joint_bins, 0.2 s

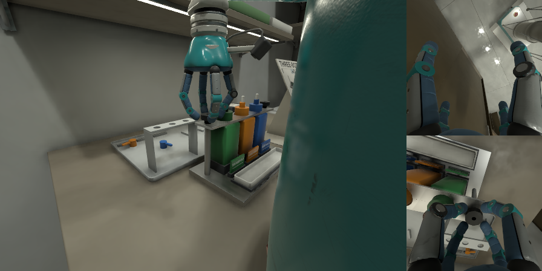R joints 59 103 -51 143 -76 82 -168, 274 -354 152, 0 0 -100, 71 70 0, 32, tips 0 -23 123, 22 0 123, 0 23 123, -23 0 123. L joints 84 96 -58 114 -66 103 -48, 359 397 278, 0 0 -100, 0 -100 0, 126, tips 0 73 123, 73 0 123, 0 -73 123, -73 0 123. Torso joints 479. Base. Head -60 20. Camera 123 -80 222, 47 -81 -35, -86 -51 0

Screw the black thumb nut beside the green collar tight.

128 129 128 128 128 127 134 48 128 129 128 127 128 128 128 127 128 128 128 128 128 128 128 128 128 128 128 255 128 128 128 128 128 128 128 128 128 128 128 128 128 128 128 128 128 128
